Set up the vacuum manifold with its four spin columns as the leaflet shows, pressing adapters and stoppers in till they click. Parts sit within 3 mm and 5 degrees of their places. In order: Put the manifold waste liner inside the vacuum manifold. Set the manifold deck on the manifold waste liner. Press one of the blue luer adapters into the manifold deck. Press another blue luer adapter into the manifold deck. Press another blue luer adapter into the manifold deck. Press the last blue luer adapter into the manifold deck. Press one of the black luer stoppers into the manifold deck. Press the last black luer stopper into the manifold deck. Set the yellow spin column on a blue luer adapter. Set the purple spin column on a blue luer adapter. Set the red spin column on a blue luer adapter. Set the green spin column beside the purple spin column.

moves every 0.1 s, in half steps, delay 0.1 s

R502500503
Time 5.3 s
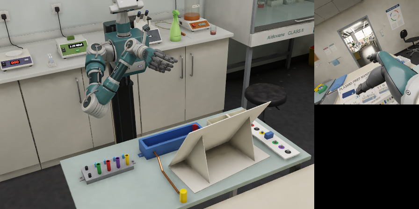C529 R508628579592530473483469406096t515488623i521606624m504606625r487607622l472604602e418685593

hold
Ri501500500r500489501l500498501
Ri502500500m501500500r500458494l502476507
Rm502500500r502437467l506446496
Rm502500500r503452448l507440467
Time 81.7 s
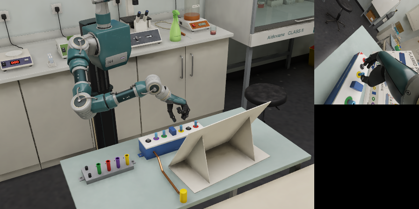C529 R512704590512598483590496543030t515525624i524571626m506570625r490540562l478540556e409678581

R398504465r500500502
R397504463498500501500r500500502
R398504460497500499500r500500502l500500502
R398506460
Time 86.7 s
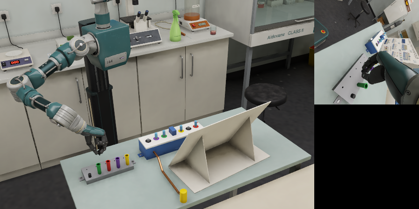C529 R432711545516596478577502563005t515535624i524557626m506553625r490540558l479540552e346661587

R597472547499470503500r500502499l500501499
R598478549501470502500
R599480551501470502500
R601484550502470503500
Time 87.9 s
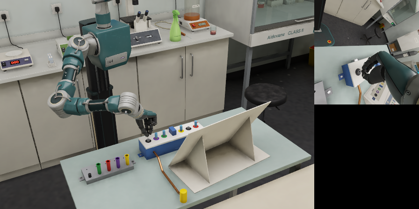C529 R479709568519597488543503590005t515535624i524556626m506554625r490543556l478542551e387673577

hold
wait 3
R499504503
R498510501t501509497i498493497m500496498
R498512501
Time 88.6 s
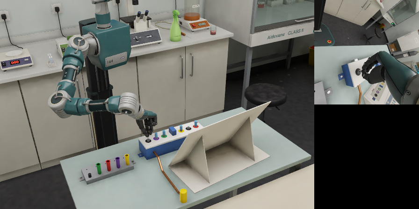C529 R479709568519597488543503590005t515536624i524556626m506554626r490543556l478542551e387673577

R499510503t501510497m500495498
R500510504497500499500i499493498
R500512504
R500508504497500499500
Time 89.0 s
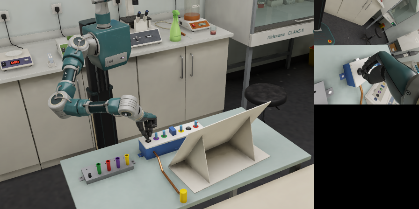C529 R479711568519597487543503590004t515536624i524556625m507553625r490543556l478542551e386674577

R499504503497500499500
Ri498493497
Rt502511497
hold
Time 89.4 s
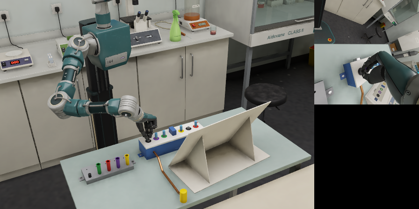C529 R479713568520597486543505590004t515535624i524556625m507553625r490543556l478542551e386674577

hold
R499502503
R499504503
R501506502
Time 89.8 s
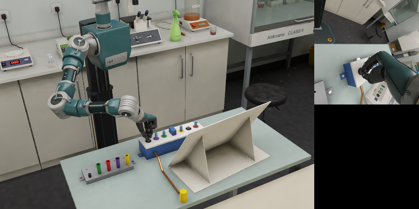C529 R479713568520597486543505590004t515536624i524556625m507553625r490543556l478542551e386675577

R501508502
R499512503
R498512501
R498512501
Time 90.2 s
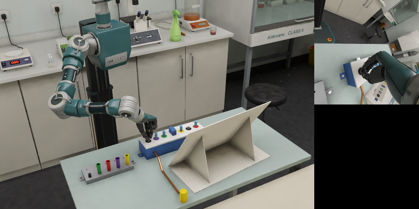C529 R479713568520597486543504590004t515536624i524556625m507553625r490543556l478542551e386675578

hold
R499506503
R498502504
hold
R498502504
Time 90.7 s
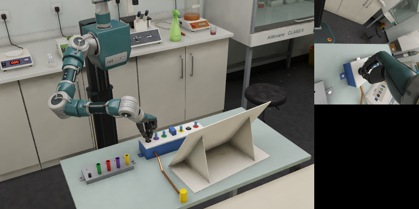C529 R479713568520597486543504590004t515536624i524556625m507553625r490543556l478542551e386675577

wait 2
Rt501506498i499496499m500498499
R499500503t500501500i500499500m500499500
R499498503t500499500i500501500m500501500
R498494504t500498500i500502500m500502500
R495480507t500498500i500502500m500502500
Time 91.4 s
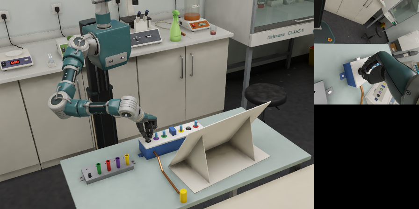C529 R479713568520597486543505590008t514534624i524558626m507555626r490543556l478542551e386675577

R487464514t500497500i500502500m500503500
R462458522t500492500i500508500m500512499r500498504l500499502
R434464525t501491500i500510500m500514499r500499503l501497503
R412476508501500497500t501494500m500509500r500498507l501498505
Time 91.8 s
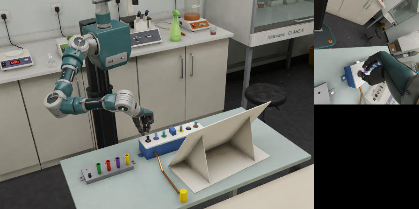C529 R473707571520597485543505590020t514528624i524563626m507564626r490542558l478541553e382673577

R402488488l500499503
R402500467501500497500r500500504l500500502
R406506458501498497500r500500502l500500502e425470518
R411510450r500500502l501500502
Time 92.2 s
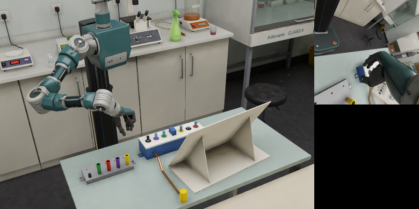C529 R451705565522596486543503590030t515524624i524569626m507569626r490541564l478539557e360667581

R413514447502500499500
R417518442502500499500r500500501l501500502
R419520436501500497500
R424524433501500497500l500500501
